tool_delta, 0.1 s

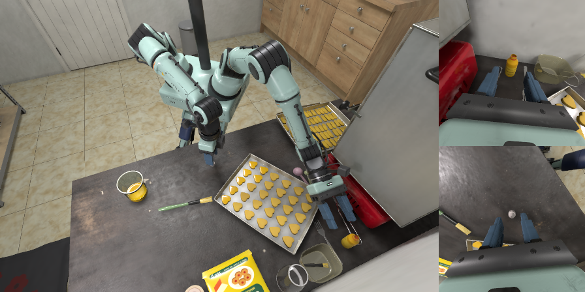R -41 641 453, 0 100 0, 27 0 96, 39. L 341 639 219, 32 37 -87, -94 0 -34, 54. Camera 693, -2 79 62, 100 2 0

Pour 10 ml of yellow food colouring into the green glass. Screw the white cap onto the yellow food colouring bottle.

R500500521 L500500532
